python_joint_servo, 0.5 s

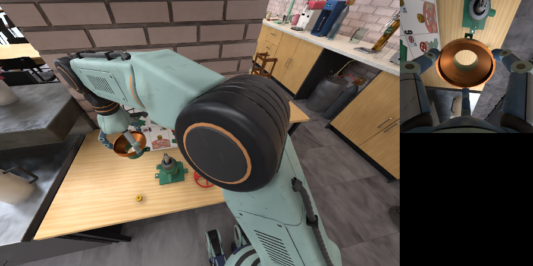R joints -47 25 67 -8 80 -111, 392 397 258, 1 1 -100, -93 37 0, 105, tips 0 -62 147, 51 28 147, -53 29 147. Torso joints 191. Base. Camera 55 197 638, 66 -11 -74, -17 -99 0
arm.servo_j([-0.816, 0.440, 1.168, -0.134, 1.392, -1.930])
arm.gripper.move(0.105)
arm.move_thumb(0.000, -0.062, 0.147)
arm.move_index(0.051, 0.028, 0.147)
arm.move_middle(-0.053, 0.029, 0.147)
torso.move(0.191)
base.move(0.000, 0.000, 0.000)

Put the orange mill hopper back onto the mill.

arm.servo_j([-0.690, 0.202, 1.522, -0.120, 1.266, -2.043])
arm.gripper.move(0.090)
arm.move_thumb(0.000, -0.048, 0.148)
arm.move_index(0.030, 0.019, 0.146)
arm.move_middle(-0.030, 0.015, 0.146)
